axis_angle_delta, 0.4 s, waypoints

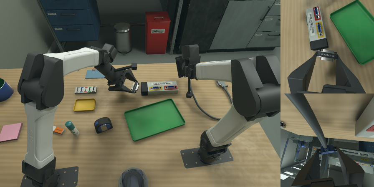R 454 -344 75, 77 -33 -55, 18 93 -31, 53. L 403 -52 71, -7 -56 -82, -88 43 -22, 59. Camera -86 -11 639, 61 -9 -79, -15 -99 0

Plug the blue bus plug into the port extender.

right position: -5.9 4.1 1.1; rotation: -0.51 0.00 0.86 27.2; gripper: 4.3
left position: -2.4 -3.0 0.8; rotation: -0.39 -0.90 -0.20 13.5; gripper: 5.0
